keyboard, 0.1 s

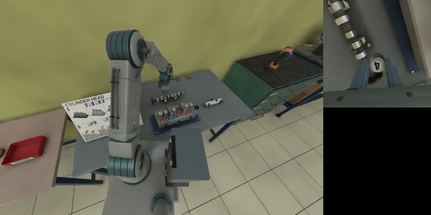R 22 610 569, 0 100 0, 3 0 -100, 27. Base. Head -89 54. Camera 767, 0 81 58, 100 0 0

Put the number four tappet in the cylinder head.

> d15 r5 s17 q1 x10
